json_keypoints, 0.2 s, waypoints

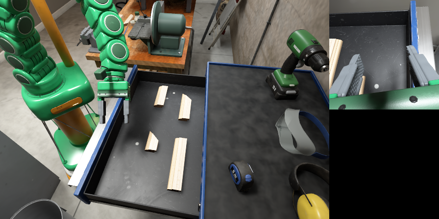R 587 169 179, 64 -44 -63, -56 -83 1, 68. Camera 979 103 651, -54 36 -76, 57 82 -2
{"arm": {"points": [510.6, 222.2, 254.2, 611.8, 205.4, 178.1, 562.5, 132.6, 179.3]}}

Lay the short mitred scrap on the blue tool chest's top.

{"arm": {"points": [522.7, 266.8, 221.4, 625.4, 241.3, 149.6, 571.0, 172.1, 150.4]}}
